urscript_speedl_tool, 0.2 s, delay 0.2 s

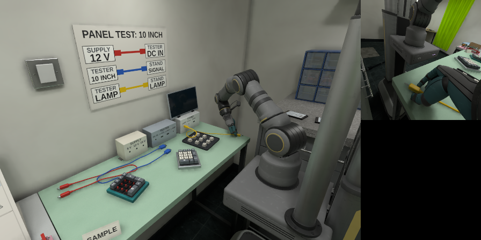R 290 469 906, 45 88 -14, -30 0 -95, 9, tips 13 23 105, 13 54 105, 6 37 62. Base. Camera 481, -1 39 92, 100 2 0

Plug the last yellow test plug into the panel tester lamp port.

speedl(in_tool([0.000, 0.000, 0.000, 0.00, 0.00, 0.00]), a=5)
rq_move(255)
set_thumb([0.001, 0.015, 0.000])
set_index([0.005, -0.012, 0.001])
set_middle([0.000, 0.000, 0.000])
set_base([0.000, 0.000, 0.00])
